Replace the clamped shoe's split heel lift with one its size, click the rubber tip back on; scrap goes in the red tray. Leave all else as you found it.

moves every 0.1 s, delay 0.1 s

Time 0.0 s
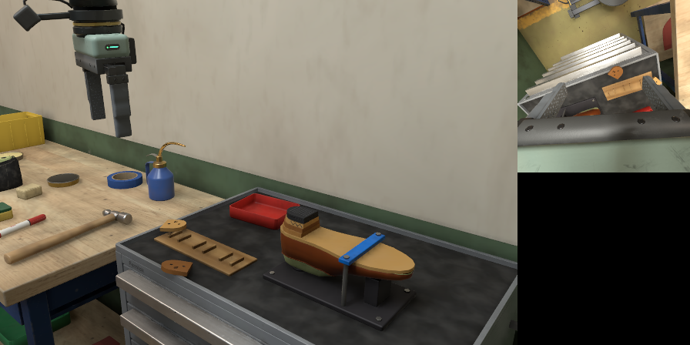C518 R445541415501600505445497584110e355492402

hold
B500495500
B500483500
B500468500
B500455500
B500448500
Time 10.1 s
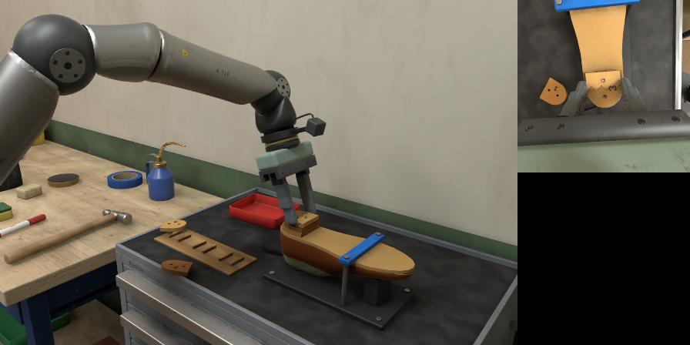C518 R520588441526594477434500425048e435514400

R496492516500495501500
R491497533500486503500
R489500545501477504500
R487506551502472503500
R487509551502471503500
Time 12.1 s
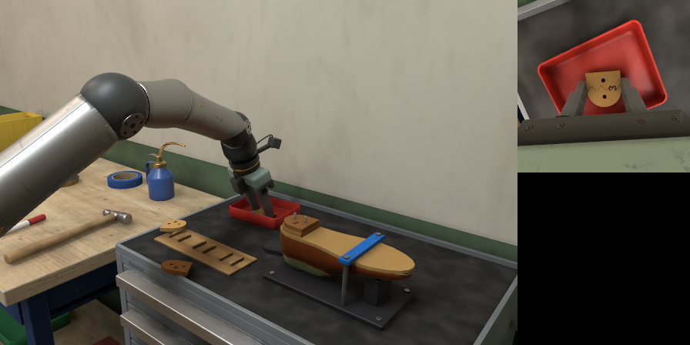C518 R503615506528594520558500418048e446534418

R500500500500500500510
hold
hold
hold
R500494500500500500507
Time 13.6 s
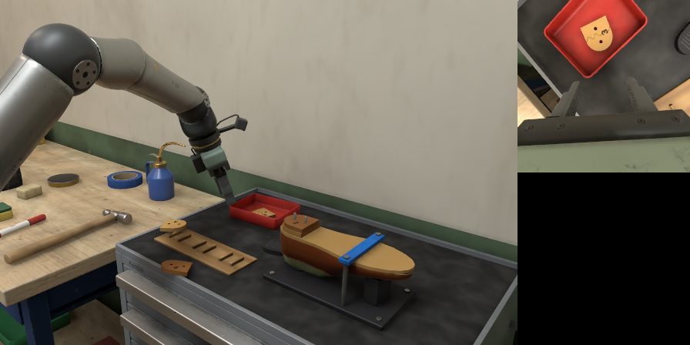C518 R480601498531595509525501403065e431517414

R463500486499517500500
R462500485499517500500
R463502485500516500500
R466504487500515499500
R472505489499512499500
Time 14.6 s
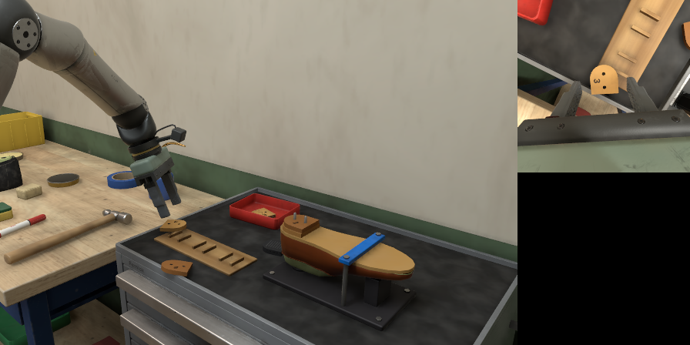C518 R452604486533594495484500401065e412506413

hold
R501507500499501499500
R502513500498501498500e507506507
R503517500498501498500
R503517499498501498500
R500514500
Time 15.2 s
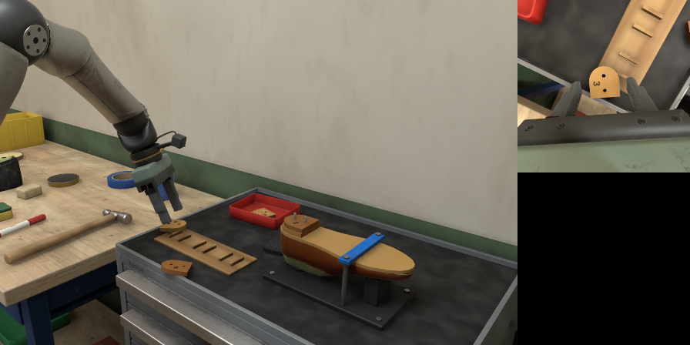C518 R453609486535593492482498402065e414508415

R500509500
hold
R500501500
R500500500500500500468
hold
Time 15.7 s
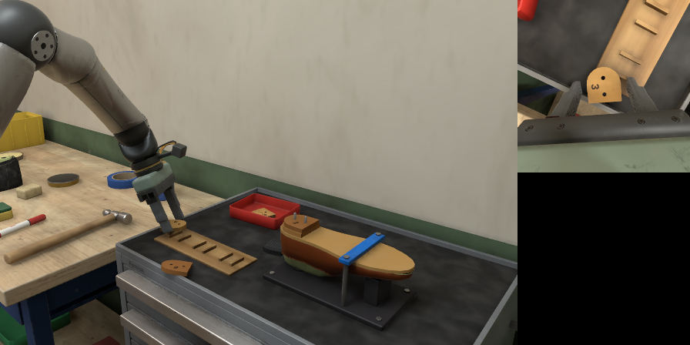C518 R453613486536593491482497402065e415509418

hold
hold
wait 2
R502492499500499500500
R506484496499495502500
R515481490497485505500
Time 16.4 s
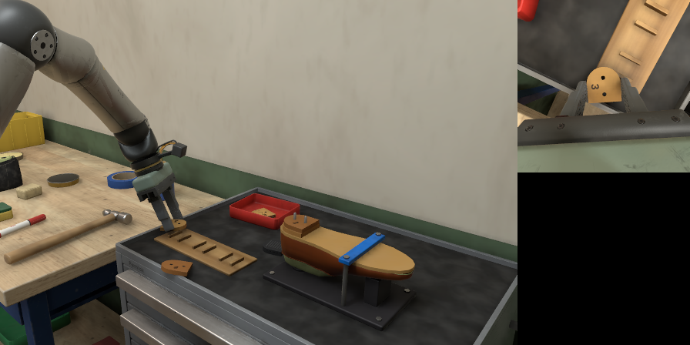C518 R453612486536593491483497402048e415509417

R524482485495475508500
R527483482494469510500
R528484482494466510500
R528485482495465509500e519501473
R528486481497465508500e521503473
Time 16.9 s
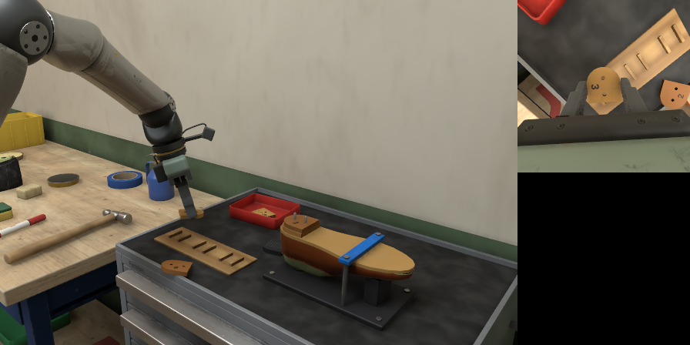C518 R465602478525597497530489405048e420506404

R529486481498466508500
R528486482499465508500
R528486481500465507500
R529486480501465506500
R529487481502464505500
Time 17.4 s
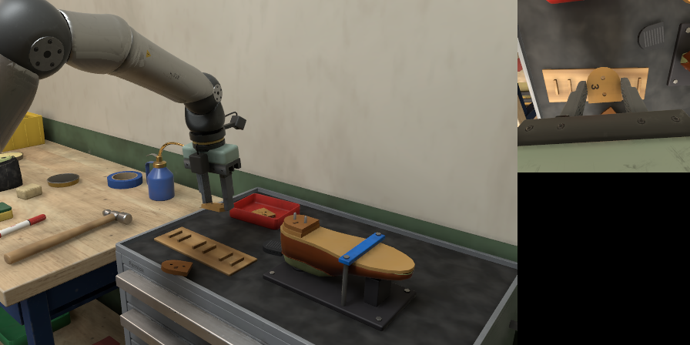C518 R481594468509599506584496445048e431509390

R529488482503464505500e527519478
R528488481504465505500e528522479
R529488481505465504500e527524481
R529489481507465503500
R530491481508465503500
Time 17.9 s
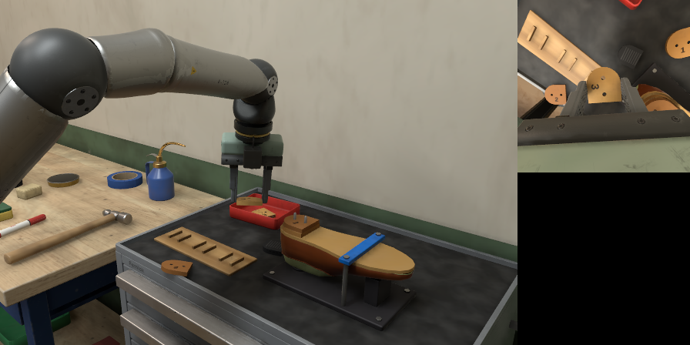C518 R497586457493599513599506511048e445520378

R530493480509466502500
R530495481509467502500
R528499481509472501500
R525503484507478500500
R517503488504488500500
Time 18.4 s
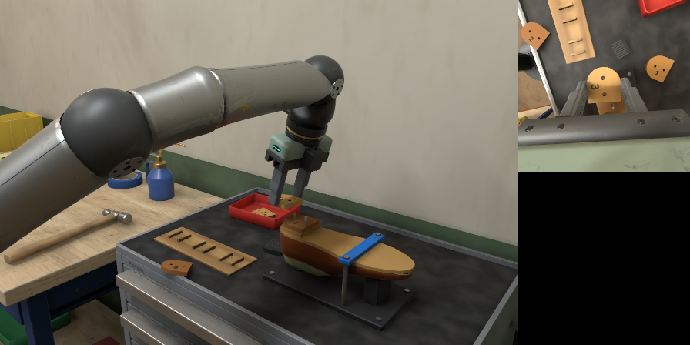C518 R513583446478595521574502567048e458535374

R509504494501496500500
R504503498500499500500
hold
hold
hold
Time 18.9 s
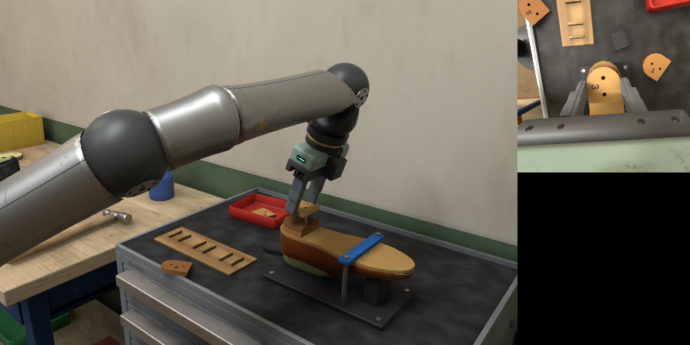C518 R518585442475594522566500575048e461540376

hold
hold
hold
R499499501
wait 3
R500503499
R500506499500499500500
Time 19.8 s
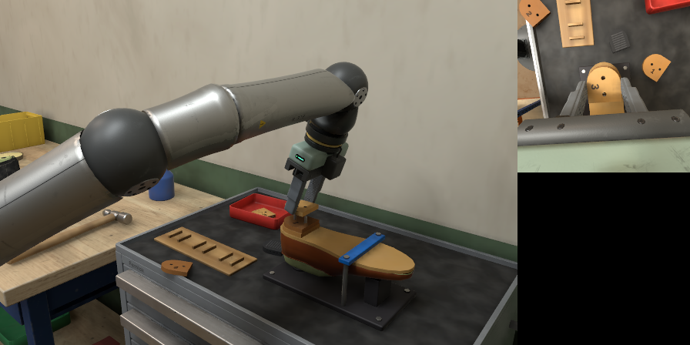C518 R518584443475594522566500575048e461540376

R501508500
R501508501
R500509500
R499510500
R500507500
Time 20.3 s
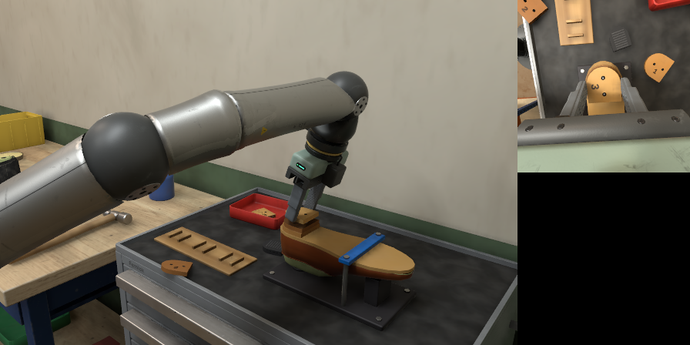C518 R518588442475594522565500576048e462541375

hold
hold
R500501501500500500517
hold
R500501500
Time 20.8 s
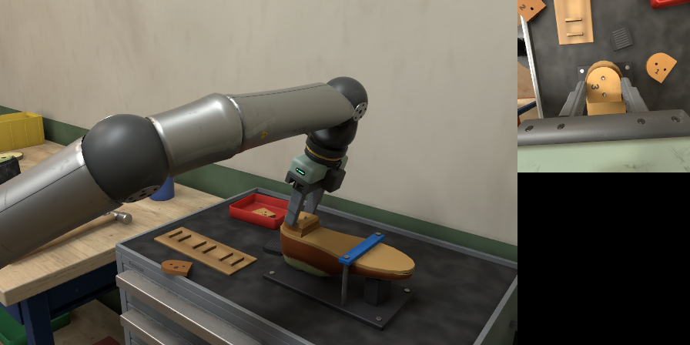C518 R518590442475595521565500576063e462541374

hold
R500495500500500499496
R500487502
R496484510498498495500e495491507
R489487525493495487500e488482514
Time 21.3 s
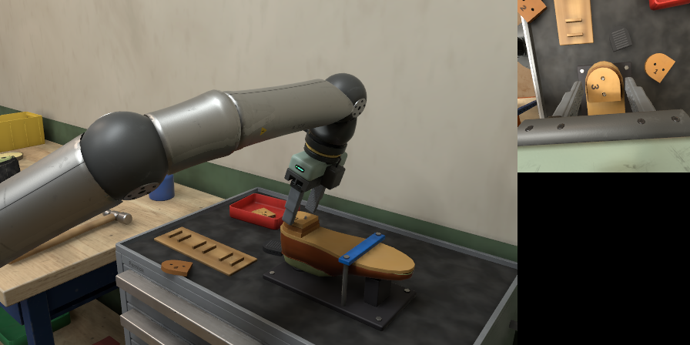C518 R518588443476595521565500576061e461540375

R484496535489493481500e484476521
R483510538487492479500
R487526532487492479500
R491537523486491480500
R494539514487492482500
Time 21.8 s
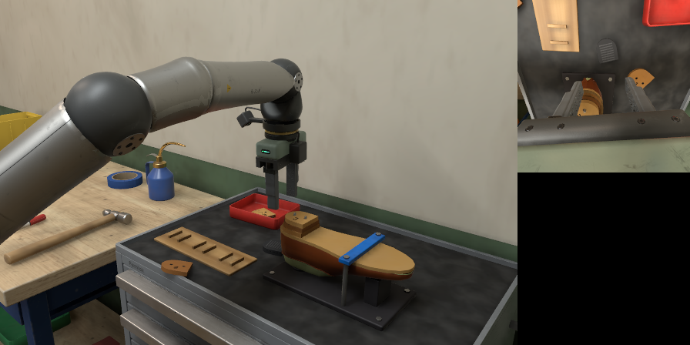C518 R511590460507600500554496584061e454530386

R497535508489494485500
R498526503492496490500e499502512
R499516502496498495500
R500507501
R500502500
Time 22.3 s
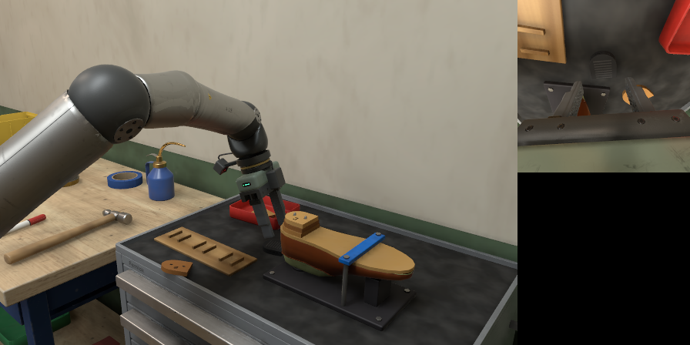C518 R509607464531594485544500590061e452529395

R500501499500500500500
hold
hold
R500506500
R500512500
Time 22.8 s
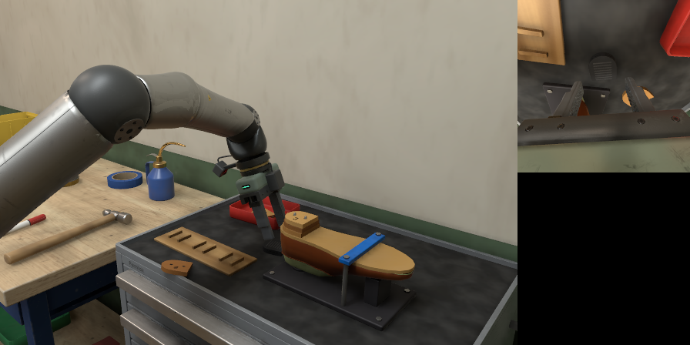C518 R509607464531594485544500590061e452529395

R500516500
R500516500
R500513500
R500509500
hold
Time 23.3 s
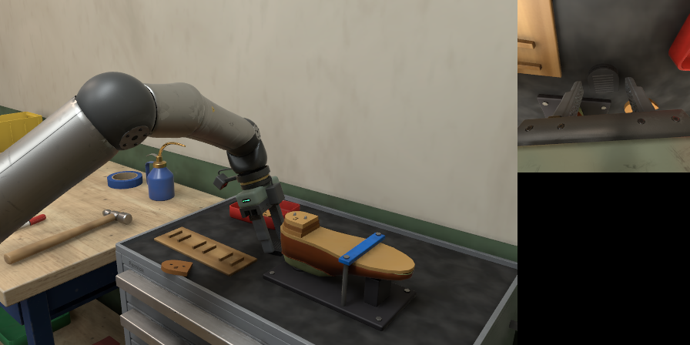C518 R509615464531594484544500590061e454532396

hold
R500500500500500499468
hold
hold
hold
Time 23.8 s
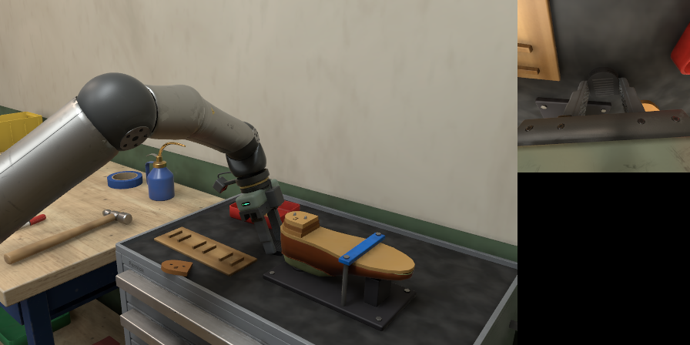C518 R509616464532594484544500590043e454532396

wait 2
R500492500
R500483500
R500471500500503500500e495493498
R500462499500506501500e493492499
R501456497500507501500e491489500
